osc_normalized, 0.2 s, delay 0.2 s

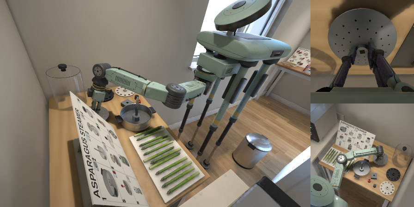R 886 -120 887, 29 1 -96, -2 100 0, 28. Base. Camera 925 543 1423, -45 -67 -59, -87 47 12

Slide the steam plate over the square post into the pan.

[-0.198, 0.062, 0.295, 0.001, -0.002, -0.063, 0.67, 0.000, 0.000, 0.000]
